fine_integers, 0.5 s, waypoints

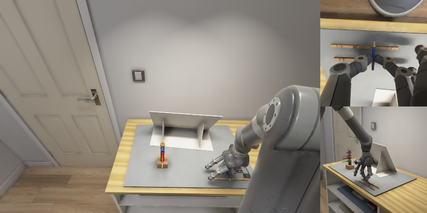R 453 -131 864, 0 0 -100, -13 99 0, 1, tips 0 -14 175, 30 100 174, 0 11 178, -30 100 174. Base. Camera 26 170 1574, 80 12 -59, 16 -99 0
45267,-13088,86372,2107,-31306,34,149,0,-1398,17529,3034,10046,17362,0,1081,17771,-3034,10044,17432,0,0,0

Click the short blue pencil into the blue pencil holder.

44002,-6547,91013,1984,-31325,34,0,0,-449,17161,3034,9446,17662,0,-380,17108,-3034,9601,17563,1,0,2
